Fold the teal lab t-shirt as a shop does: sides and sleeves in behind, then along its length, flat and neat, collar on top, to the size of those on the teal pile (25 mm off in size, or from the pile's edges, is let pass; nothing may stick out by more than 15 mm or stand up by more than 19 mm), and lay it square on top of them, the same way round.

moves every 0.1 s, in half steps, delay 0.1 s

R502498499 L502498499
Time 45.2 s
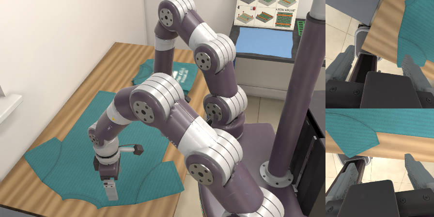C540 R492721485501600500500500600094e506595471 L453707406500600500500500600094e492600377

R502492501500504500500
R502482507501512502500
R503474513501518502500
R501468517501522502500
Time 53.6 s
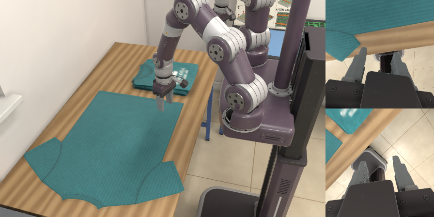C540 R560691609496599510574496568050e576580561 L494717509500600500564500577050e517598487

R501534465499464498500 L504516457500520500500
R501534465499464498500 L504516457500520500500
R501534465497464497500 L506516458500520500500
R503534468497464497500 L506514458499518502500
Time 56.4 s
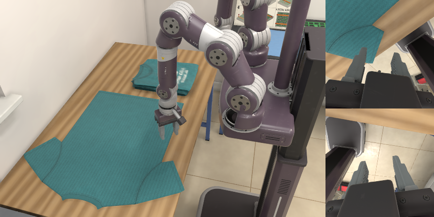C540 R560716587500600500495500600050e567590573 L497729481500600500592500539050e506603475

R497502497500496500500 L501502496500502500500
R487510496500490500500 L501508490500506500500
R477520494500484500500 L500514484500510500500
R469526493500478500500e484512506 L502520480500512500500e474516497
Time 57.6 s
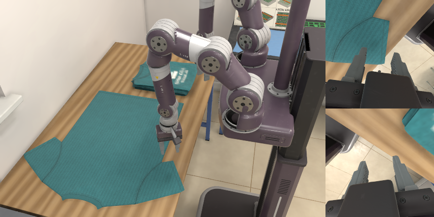C540 R540734584500600500449501586050e546607578 L497742469500600500599500513050e495615470

R444546491501462502500 L503534468499522502500
R444546491501462502500 L503534468500520500500
R446544491501464502500 L502532469500520500500
R449542490499464502500 L502530469500520500500
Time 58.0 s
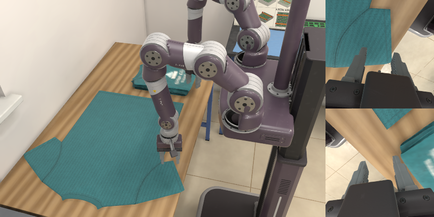C540 R528745583501600500427501568050e535617577 L497750462500600500600500497050e489623464

R451540490499466502500 L504528470499518502500
R455538491499468502500 L501526473499518502500
R458536493499470502500 L503524476500516500500
R462532494499474502500 L502522478500514500500
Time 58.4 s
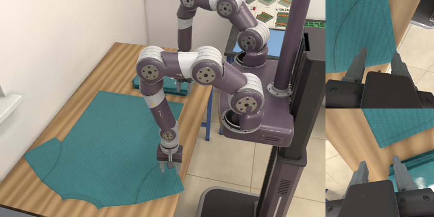C540 R517754581501600500412501547050e525626575 L497756456500600500598500482050e486630457

R469526493499478502500 L503520480498512501500
R474522497499482502500 L502516484498510501500
R482514497499486502500 L503510488500508500500
R492504498
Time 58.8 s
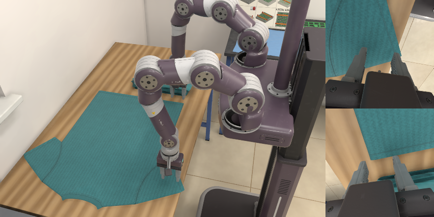C540 R509761580501600500405501531050e520633574 L497761452500600500596500472050e484635453

hold
hold
hold
hold
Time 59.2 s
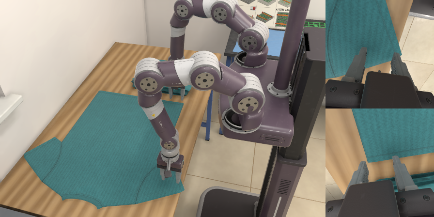C540 R508762580500600499404500529050e520634573 L497762451500600500596500471050e484636452

hold
R502498501
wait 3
R500514500 L502514501
R500528500 L502530499
R498532499502500501500 L502534499
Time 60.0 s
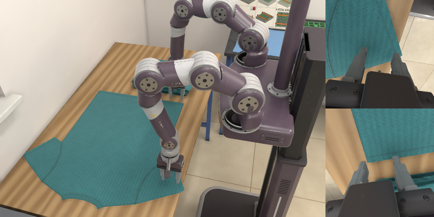C540 R508764580500600499404500529050e519637574 L497764451500600500596500471050e483640452

R499530498 L503530497
R501518498 L503518497499500502500
hold
hold
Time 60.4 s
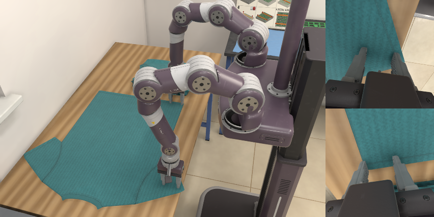C540 R508769580500600500404500529050e518642574 L497769451500600500596500471050e483644452

L502498501
hold
hold
hold
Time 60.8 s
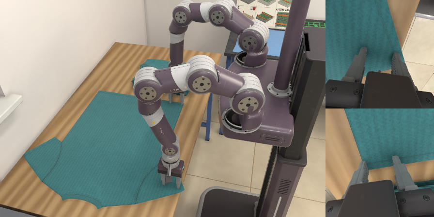C540 R508769580500600500404500529050e518642574 L497769451500600500596500471050e483644452

hold
R502500499
R501502498 L502502499
R500502500
R502502501 L502504501
R502504499
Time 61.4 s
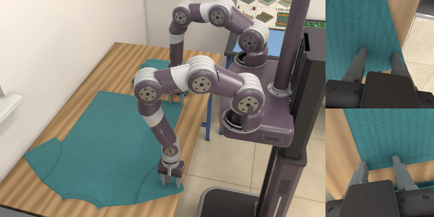C540 R507770580500600500404500529050e518642574 L497770451500600500596500471050e483645452

R502504499 L502502501
R502502499 L501502498
hold
hold
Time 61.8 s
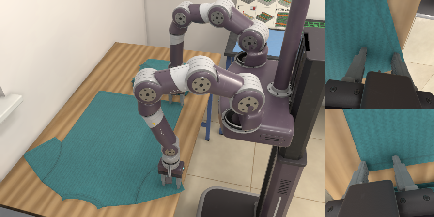C540 R508771579500600500404500529050e518643574 L497770451500600500596500471050e483645452

hold
R500500500
R500502500 L502502501
R502504501
R502504501
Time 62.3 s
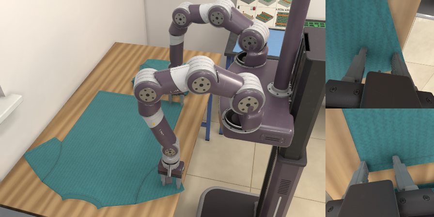C540 R508771580500600500404500529050e518644574 L497771451500600500596500471050e483646452

hold
R501502498
R501504498 L501504498
R502504501
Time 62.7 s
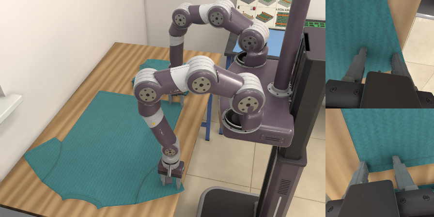C540 R508773580500600500404500529050e518645574 L497771451500600500596500471050e483646452

R502504501 L502502501
hold
hold
hold
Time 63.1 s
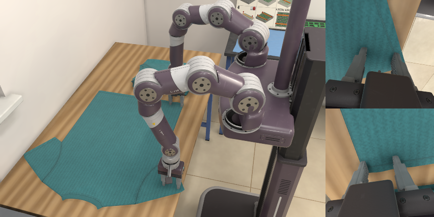C540 R508773580500600500404500529050e518645574 L497771451500600500596500471050e483646452

hold
R502502499500500500493 L500502500500500500493
hold
R502504499500500500493 L502504499500500500493
L502502499
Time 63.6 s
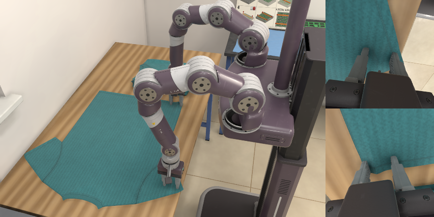C540 R507773580500600500404500529039e518645574 L497771451500600500596500471036e483645452

R502504499500500500493 L502502499500500500493
R502502499
R502502499500502500493 L502502501500500500493
R502504499
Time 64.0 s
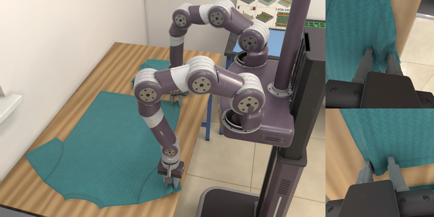C540 R507773580500600500404500529025e518645574 L497771451500600500596500471023e483645452

R504504499498500499493 L502504499500500500493
hold
R505504497500500500493 L502502501500500500494
hold
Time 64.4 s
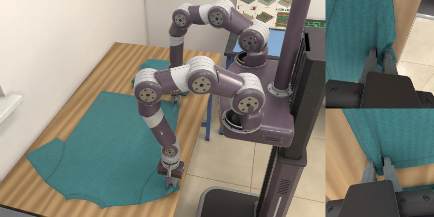C540 R507773580499600500404499529012e518645574 L497771451500600500596500471010e483645452

R502504499498500499496 L502502499500500500496
hold
R502502499500500500497 L502504501500500500497
hold
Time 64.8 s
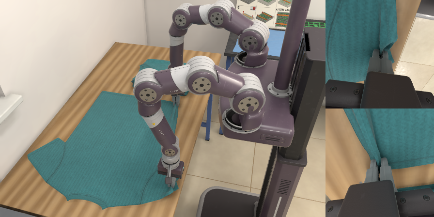C540 R507773580500600500404499529004e518645574 L497771451500600500596500471003e483646452

R502504499
L502502499
R502504499499500498497
L502502501500500500504
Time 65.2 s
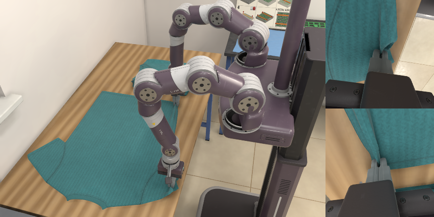C540 R507773580500600500404500529004e518645574 L497771451500600500596500471003e483646452

R502502499500500500500
R502504499500500500504 L502504499
hold
hold
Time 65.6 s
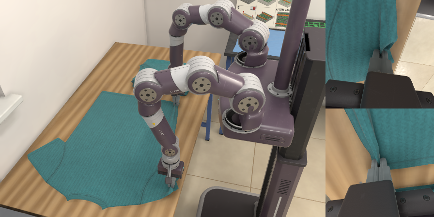C540 R507773580500600500404500529004e518645574 L497771451500600500596500471003e483646452

R502502499 L502502501
hold
R502504499
hold
L502504499
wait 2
L502502499
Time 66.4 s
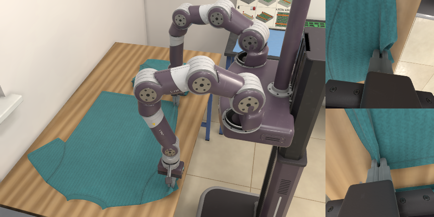C540 R507773580500600500404500529004e518645574 L497771451500600500596500471003e483646452

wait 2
R507496498 L506496500
R511490497 L509490498
R514484496 L514484496
R518480495 L518480495
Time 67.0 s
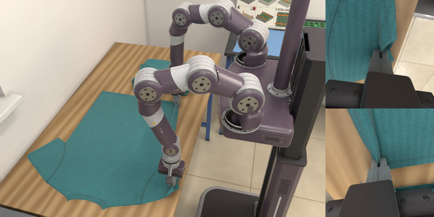C540 R509771579500600500404500529004e518643574 L499769451500600500596500471003e483644451

R522482494 L521482493
R525486492 L525486492
R527488493 L525488492
R527488493 L527490491
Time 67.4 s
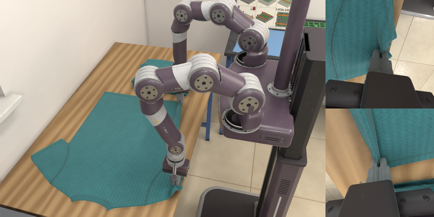C540 R513768578500600500404500529004e519640574 L503766449500600500596500471003e484642450

R529492492 L529492492
R527494491 L529494492
R527496491 L525496492
R520498495 L521498493
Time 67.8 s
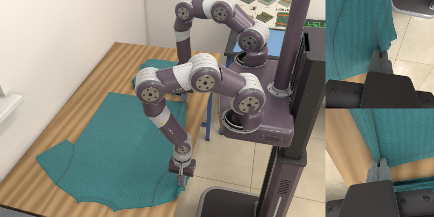C540 R520766576500600500404500529004e521638575 L509764448500600500596500471003e485642447

R511498497 L514498496
hold
hold
hold
hold
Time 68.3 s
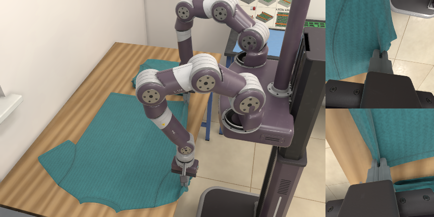C540 R521766575500600500404500529004e522637575 L511764447500600500596500471003e485643446

hold
R502496501 L496486501
R502494501 L491470502
R500492500 L489460503
R500490500 L484456506
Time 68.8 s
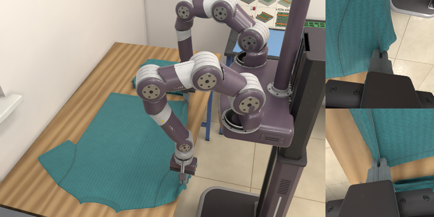C540 R521765576500600500404500529004e522637575 L509760447500600500596500471003e485639447

R498488501 L479454507
R495488503 L473454507
R493488502 L466452509
R491490504 L459452512
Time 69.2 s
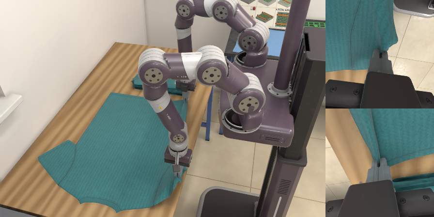C540 R519763576500600500404500529004e522634575 L502749449500600500596500471003e489623450

R486490504 L450452515
R482490505 L443454517
R480490505 L441462517
R478492506e485496502 L439472516e509484507
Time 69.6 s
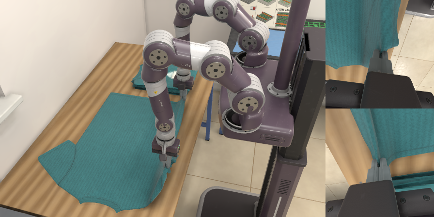C540 R516761577500600500404500529004e522633574 L492740453500600500596500471003e493614452

R478494506 L439482516
R479498507 L439488518
R480498505 L443492519
R480496505 L445492518
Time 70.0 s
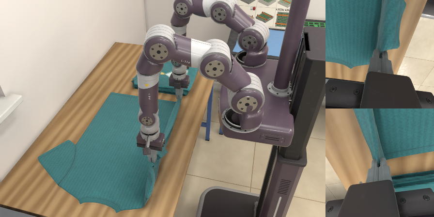C540 R510761579500600500404500529004e519633574 L477736457500600500596500471003e493611456

R482496505 L450494515
R484496506 L453496512
R486498504 L462498510
R487498503 L468498510
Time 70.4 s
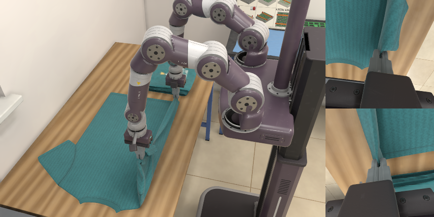C540 R507760580500600500404500529004e519633574 L467736460500600500596500471003e492613457

L484498506
L496498501
hold
hold
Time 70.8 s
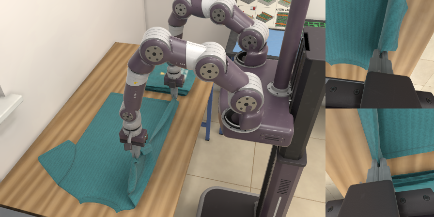C540 R505760580500600500404500529004e518633573 L464736461500600500596500471003e491614458

L502498499
hold
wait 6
L502498499
R504498499 L505498497500498500500 B501500500
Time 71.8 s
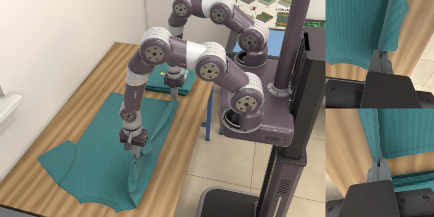C540 R505760580500600500404500529004e518633573 L464736461500600500596500471003e491614458

R507498498 L507498498 B503500500
R509498496 L509498498 B504500500
R509500496 L511500497 B505500500
R514500496 L514500494 B506500500
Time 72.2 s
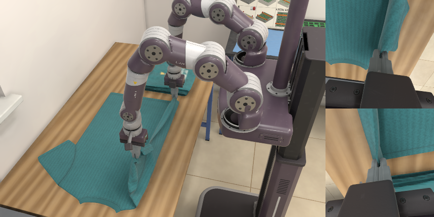C540 R505760580500600500404500529004e518633574 L464736461500600500596500472003e490614458

R516498496 L516498494 B508500500
R518498495 L519498493 B509499500
R519498493 L521498493 B510499500
R521498493500498500500e511500497 L522498494e502500499 B510500500
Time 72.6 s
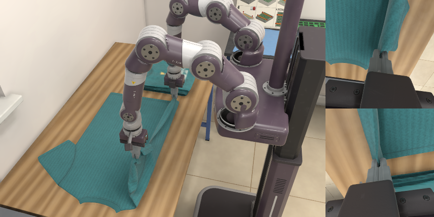C540 R505760580500600500404500529004e515632575 L464736461500600500596500472003e488613458

R523498492e518500495 L523498492e502494494 B511500499
R525498491e522502494 L526498489e500496492 B512500499
R525498491e523502492 L528498489e502494494 B514500500
R525500491e525502492 L527500491e501498498 B514500500
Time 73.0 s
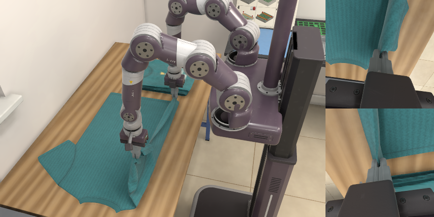C540 R505760580500600500404500528004e514632575 L465736461500600500596500471003e482611459

R527500491e527502491 L527498491e501498498 B515499500
R529500492e527502491 L532498488e502496494 B515499500
R532498490e527500491 L534498489e504496493 B516500500
R532498488e514500496 L532498488e508498492 B516500500
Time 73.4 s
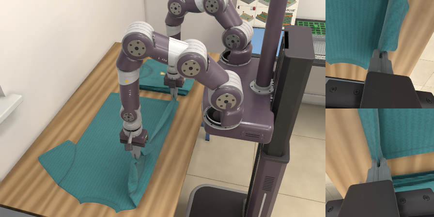C540 R505760580500600500404500528004e513632575 L465736461500600500596500472003e477610459

R532498488 L532498488 B516499500
R532498490 L534498489 B517499500
R532500490 L534498489 B517500499
R532500488 L534498489 B517500499
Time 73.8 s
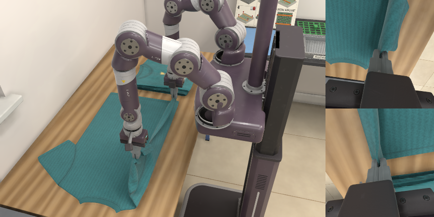C540 R505760580500600500404500529004e510632577 L465735460500600500596500471003e473609460

R532498488 L533498486500498500500 B517499500
R532498488 L533498486 B517499500
R532500490500498500500 L534498489 B516500500
R532500488 L532498490 B516500500
